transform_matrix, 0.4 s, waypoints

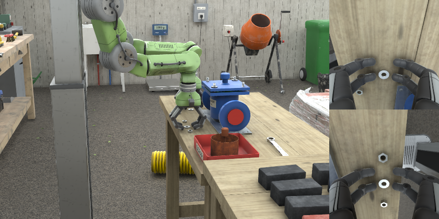R 315 -60 801, 0 0 -100, -100 1 0, 35, tips 18 -25 131, 18 25 131, -18 25 131, -18 -25 130. L 382 222 801, 0 0 -100, 100 -1 0, 34, tips 18 25 131, 18 -25 131, -18 -25 130, -18 25 130. Base. Camera 1 -1634 1315, 14 95 -26, 99 -14 -1
right matrix: -0.009 -1.000 -0.002 0.315 -1.000 0.009 0.000 -0.060 0.000 0.002 -1.000 0.801; gripper: 0.035; thumb: 0.018 -0.025 0.131; index: 0.018 0.025 0.131; middle: -0.018 0.025 0.131; ring: -0.018 -0.025 0.130
left matrix: 0.008 1.000 -0.004 0.382 1.000 -0.008 -0.002 0.222 -0.002 -0.004 -1.000 0.801; gripper: 0.034; thumb: 0.018 0.025 0.131; index: 0.018 -0.025 0.131; middle: -0.018 -0.025 0.130; ring: -0.018 0.025 0.130
base: 0.000 0.000 0.000

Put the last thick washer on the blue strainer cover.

right matrix: -0.010 -1.000 0.000 0.315 -1.000 0.010 0.001 -0.060 -0.001 0.000 -1.000 0.799; gripper: 0.028; thumb: 0.018 -0.022 0.130; index: 0.018 0.021 0.130; middle: -0.018 0.021 0.130; ring: -0.018 -0.021 0.130
left matrix: 0.008 1.000 -0.001 0.383 1.000 -0.008 -0.002 0.222 -0.002 -0.001 -1.000 0.798; gripper: 0.017; thumb: 0.018 0.018 0.131; index: 0.018 -0.015 0.131; middle: -0.018 -0.015 0.130; ring: -0.018 0.016 0.130
